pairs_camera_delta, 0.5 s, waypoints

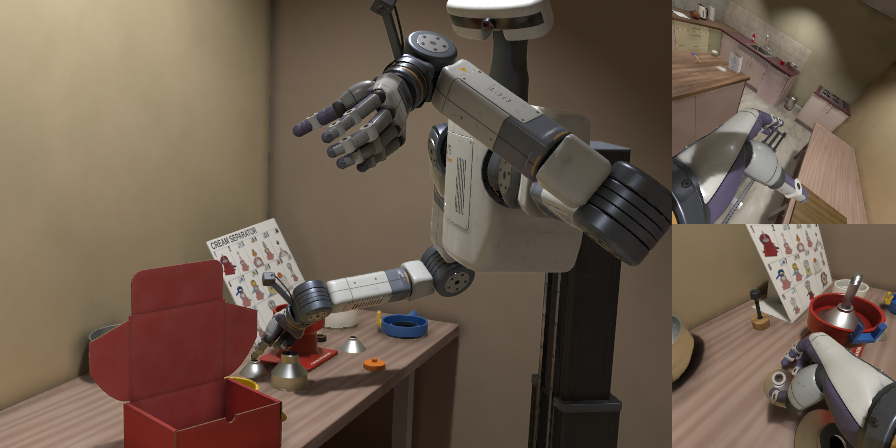R -174 283 2160, -62 77 18, 7 -17 98, 24, tips 15 20 124, 16 74 125, 6 43 74, -10 40 66, -21 39 59. L -22 -104 1115, -85 48 -20, -33 -19 92, 96, tips 15 12 123, 21 -106 124, 4 -106 125, -13 -107 122, -28 -104 102. Base. Camera 723, 3 -98 -18

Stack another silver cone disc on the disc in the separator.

R: position x=-6 y=+22 z=+10 rotation rx=+0.0 ry=+0.0 rz=+0.0 grip=-8 thumb thumb_x=+0 thumb_y=+6 thumb_z=+0 index index_x=+0 index_y=-7 index_z=+0 middle middle_x=+0 middle_y=+0 middle_z=+0 ring ring_x=+0 ring_y=-1 ring_z=+0 little little_x=+0 little_y=+0 little_z=+0 | L: position x=+0 y=+0 z=+0 | base forward=+0 left=+0 turn_left=+0.0
